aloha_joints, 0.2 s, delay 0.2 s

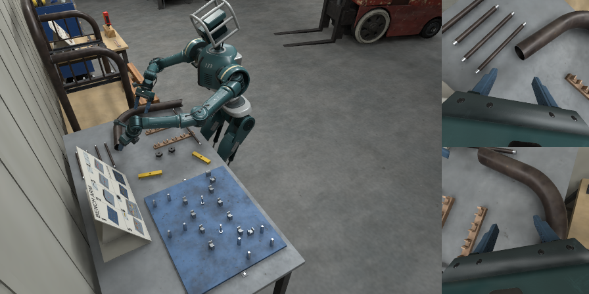R joints 61 39 -62 115 -129 78 38, 512 -95 89, 52 28 -81, 48 -88 0, 74. L joints 79 25 -66 45 -87 72 -47, 681 173 91, 26 -48 -84, -88 -48 0, 74. Torso joints 363. Base. Camera 829 1430 1100, -37 -65 -67, -86 50 -1
[1.377, 0.436, -1.160, 0.789, -1.511, 1.260, -0.814, 0.67, 1.071, 0.686, -1.079, 2.002, -2.256, 1.364, 0.662, 0.67, 0.363, 0.000, 0.000, 0.000]

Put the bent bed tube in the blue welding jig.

[1.378, 0.433, -1.160, 0.785, -1.511, 1.260, -0.815, 0.67, 1.071, 0.687, -1.079, 2.001, -2.255, 1.363, 0.661, 0.67, 0.363, -0.005, 0.046, -0.124]
